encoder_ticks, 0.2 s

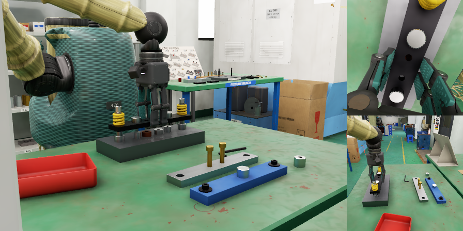R joints 135 34 56 122 -60 -69 -24, 582 -73 936, 0 0 -100, -100 -7 0, 46. Torso joints 476. Base. Camera 1378 -571 1125, -80 57 -19, 58 81 0
3586,2438,2682,3433,1363,1269,1779,46,476,0,0,2048

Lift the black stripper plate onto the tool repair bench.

3589,2438,2685,3431,1367,1265,1778,36,477,0,0,2048
